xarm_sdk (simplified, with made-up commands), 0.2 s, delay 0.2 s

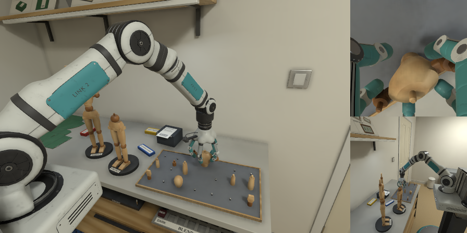R 587 -325 70, 0 0 -100, 98 -18 0, 70, tips 0 -43 146, 41 -13 146, 25 34 146, -25 35 146, -40 -13 147. Camera -141 -408 600, 88 26 -41, 26 -96 -4
arm.set_servo_cartesian([586.7, -324.6, 70.0, 180.0, -0.1, 79.4])
arm.set_gripper_position(375)
arm.move_thumb(0.0, -42.9, 146.2)
arm.move_index(41.0, -13.5, 146.4)
arm.move_middle(25.1, 34.4, 146.1)
arm.move_ring(-25.2, 35.0, 146.2)
arm.move_little(-40.1, -12.8, 146.5)

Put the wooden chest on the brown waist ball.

arm.set_servo_cartesian([586.6, -324.7, 69.9, 180.0, -0.1, 79.4])
arm.set_gripper_position(312)
arm.move_thumb(0.0, -36.3, 146.2)
arm.move_index(34.7, -11.5, 146.4)
arm.move_middle(21.6, 30.4, 146.1)
arm.move_ring(-21.3, 30.2, 146.2)
arm.move_little(-32.6, -10.3, 146.5)
